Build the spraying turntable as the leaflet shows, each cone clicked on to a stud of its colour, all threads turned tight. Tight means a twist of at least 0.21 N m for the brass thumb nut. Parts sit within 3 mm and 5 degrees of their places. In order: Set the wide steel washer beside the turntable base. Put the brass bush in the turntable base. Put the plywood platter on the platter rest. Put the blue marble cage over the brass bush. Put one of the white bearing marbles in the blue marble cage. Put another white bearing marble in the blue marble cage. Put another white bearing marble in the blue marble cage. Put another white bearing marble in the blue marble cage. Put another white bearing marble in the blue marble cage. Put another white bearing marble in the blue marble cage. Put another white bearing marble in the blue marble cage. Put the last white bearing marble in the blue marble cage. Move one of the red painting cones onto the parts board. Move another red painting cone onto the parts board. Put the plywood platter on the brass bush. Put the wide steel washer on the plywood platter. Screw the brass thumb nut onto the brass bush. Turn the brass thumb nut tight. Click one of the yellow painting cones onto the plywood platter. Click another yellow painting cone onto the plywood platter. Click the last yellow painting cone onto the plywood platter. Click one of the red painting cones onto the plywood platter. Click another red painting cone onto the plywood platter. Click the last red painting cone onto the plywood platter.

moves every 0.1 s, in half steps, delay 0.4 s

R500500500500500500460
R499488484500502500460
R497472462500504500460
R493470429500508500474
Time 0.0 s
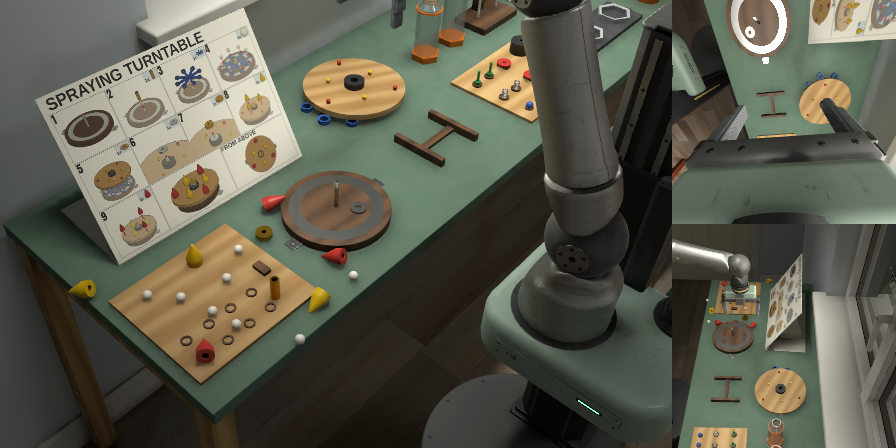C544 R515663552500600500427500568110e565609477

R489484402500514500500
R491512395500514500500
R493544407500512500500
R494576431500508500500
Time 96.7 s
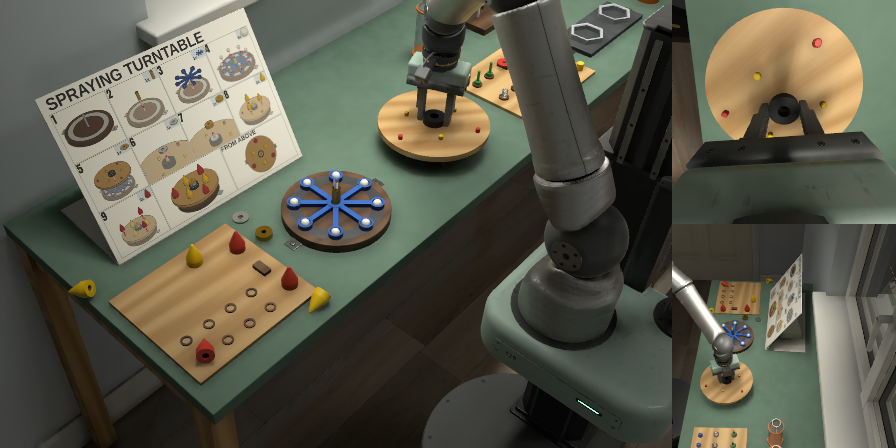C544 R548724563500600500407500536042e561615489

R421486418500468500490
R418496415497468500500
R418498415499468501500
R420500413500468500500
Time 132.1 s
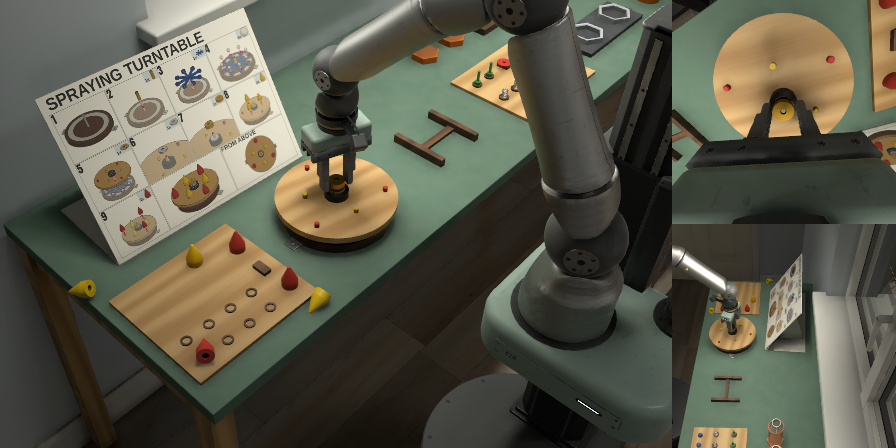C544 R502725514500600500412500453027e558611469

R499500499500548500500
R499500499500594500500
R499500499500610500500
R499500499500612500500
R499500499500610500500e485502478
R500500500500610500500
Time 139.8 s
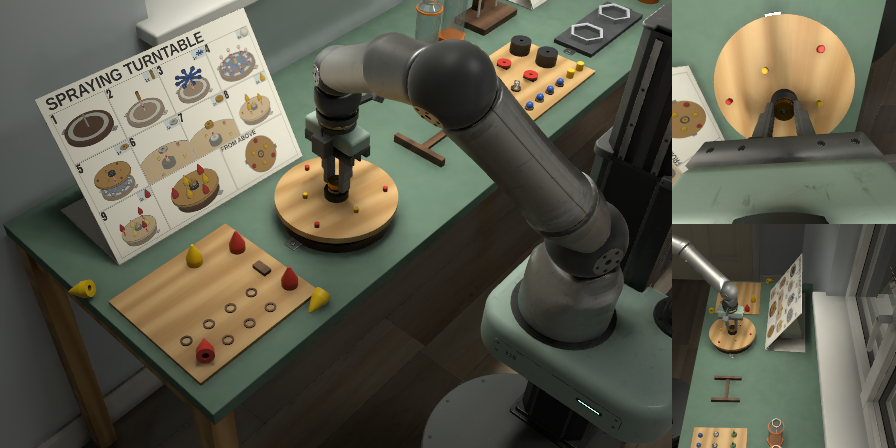C544 R502725514500600500564500423027e533625440

R497500497500522500500
R497500497500520500500
R497500497500514500500
hold
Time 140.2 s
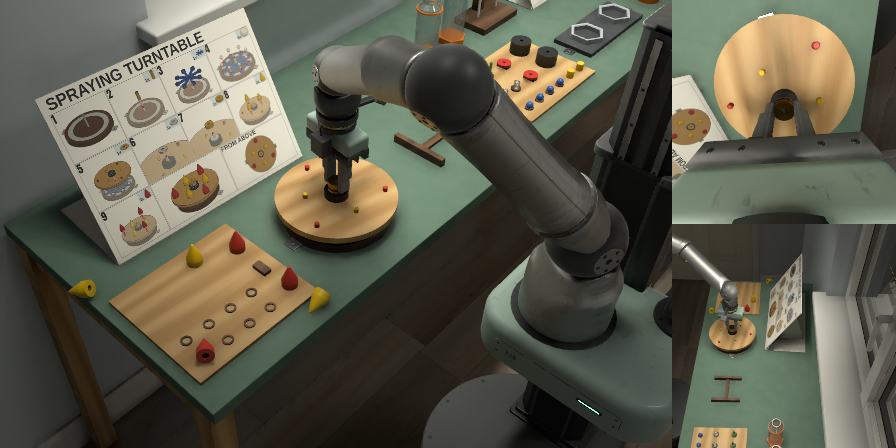C544 R502725514500600500560500420027e532625439

hold
R497500497499506501500
hold
hold
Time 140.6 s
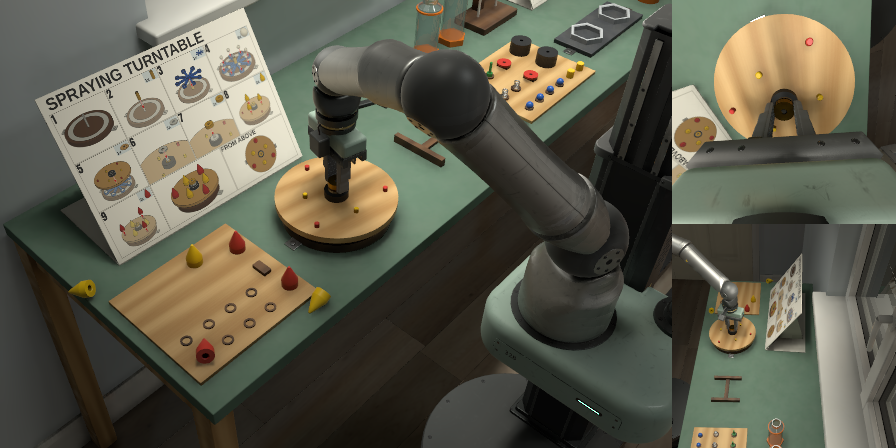C544 R502725514501600500554500416027e531626439

R500500500500500500500
hold
hold
hold
R500500500500500500515
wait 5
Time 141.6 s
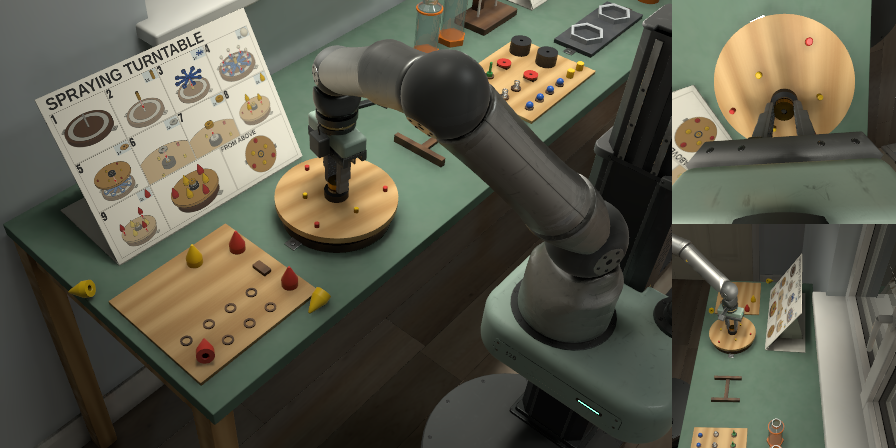C544 R502725514500600500554500416040e531626439

R497472489500502500500
R495448472500500500500
R494456436499488501500
R491476404500476500500
R490490385500472500500
R488498384500474500500
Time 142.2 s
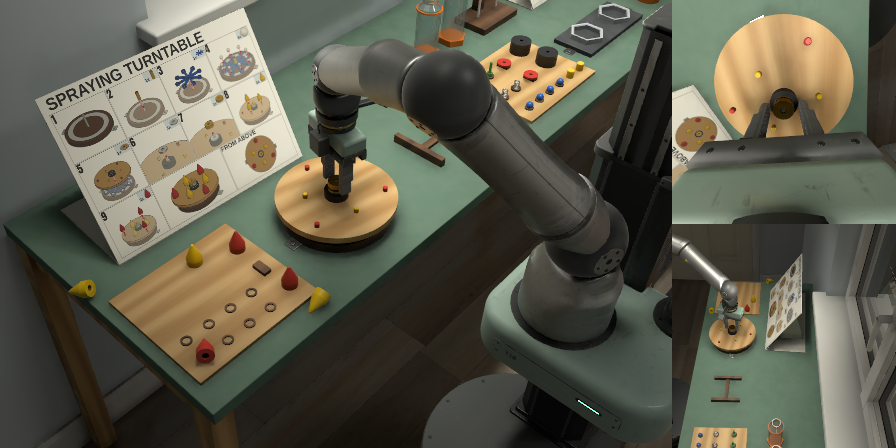C544 R501721512500600500553500415042e535624436

R490504385500474500500e554494443
R488510387500472500500
R488528401507474507500
R488544415512480516500
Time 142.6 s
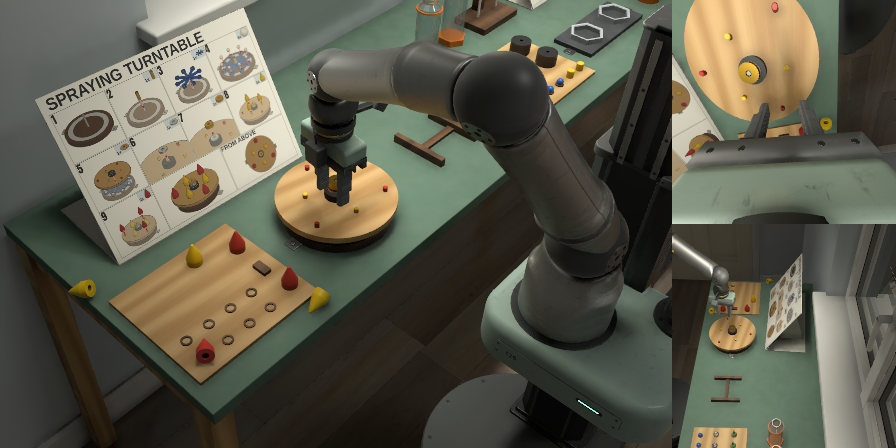C544 R500717494500600500565500424042e546619426

R491544442511486517500
R494534470510492513500
R497518489505498509500
hold
